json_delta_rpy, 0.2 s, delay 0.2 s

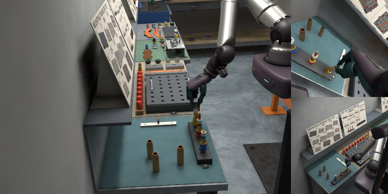R 382 -52 138, 0 0 -100, 100 -7 0, 0, tips 14 38 125, 16 57 126, 6 45 70, -10 42 62, -21 41 56. Base. Camera 650 1075 753, -4 -89 -45, -100 8 -6

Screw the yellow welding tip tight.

{"arm": {"grip": 0.03, "thumb": {"thumb_x": -8.4, "thumb_y": 1.2, "thumb_z": 0.0}, "index": {"index_x": 7.7, "index_y": -2.3, "index_z": 0.7}}}
